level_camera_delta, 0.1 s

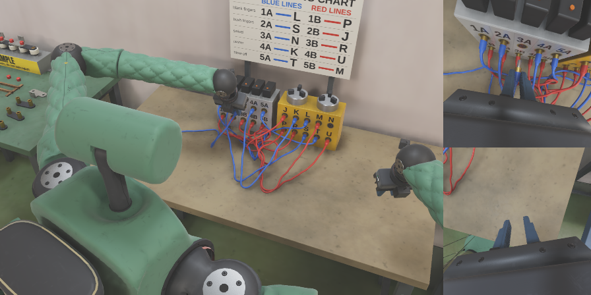R 428 898 855, -1 91 42, 100 0 3, 27. L 21 940 1314, 20 87 45, 92 0 -40, 12. Base. Camera 1076, -2 65 76, 100 3 0

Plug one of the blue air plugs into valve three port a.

R499499500500500500500 L511512521500500499488 B500500500
